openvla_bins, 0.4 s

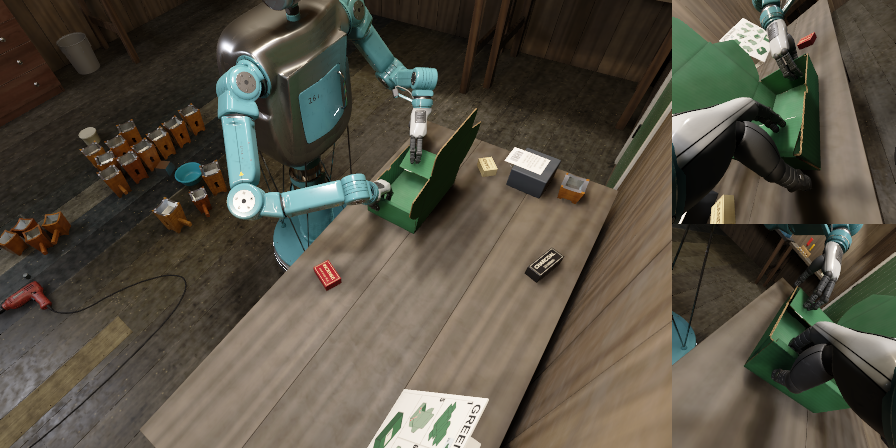R 133 -54 1244, 13 57 81, 66 -66 36, 4, tips 16 40 122, 21 58 124, 5 60 123. L 256 -245 1334, 4 64 76, 8 -76 64, 86, tips 15 4 124, 21 -97 125, 4 -98 125. Base. Camera 1804, -9 -61 -79

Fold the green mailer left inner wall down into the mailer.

128 128 128 128 128 128 0 127 128 128 128 127 127 128 128 128 137 139 123 132 165 163 209 128 121 129 128 132 129 128 131 128 128 128 128
